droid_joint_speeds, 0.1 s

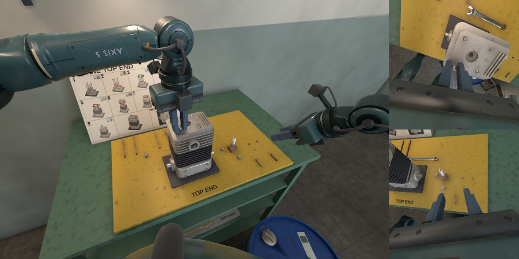R joints 75 89 -81 124 -99 44 7, 450 -315 169, 58 33 -74, 50 -87 0, 40. L joints 103 11 -90 85 -78 93 97, 449 -12 231, 0 0 -100, 38 -93 0, 13. Torso joints 377. Base. Head -7 41. Camera 113 -10 513, 75 -9 -66, -12 -99 0

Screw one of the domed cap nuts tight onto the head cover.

[0.00, 0.00, 0.00, 0.00, 0.00, 0.00, 0.00, 0.64, -0.02, 0.00, 0.02, 0.01, -0.02, 0.01, -0.27, 0.94, 0.000, 0.000, 0.000, 0.00, 0.00, 0.00]
